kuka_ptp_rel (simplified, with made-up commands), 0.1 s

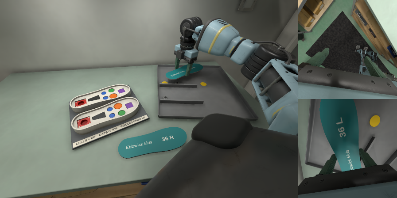R joints 109 69 -71 69 -96 98 98, 519 -585 64, 0 1 -100, -99 15 1, 70. L joints 38 121 14 99 125 -106 16, 359 480 320, 0 0 -100, 0 -100 0, 110. Torso joints 376. Base. Head -41 44. Camera 187 -55 422, 54 -48 -69, -66 -75 0

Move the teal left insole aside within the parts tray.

R: PTP_REL {A1 0.67, A2 -1.61, A3 0.21, A4 -5.10, A5 -1.01, A6 -0.17, A7 0.83}
R: GRIP(62.4)
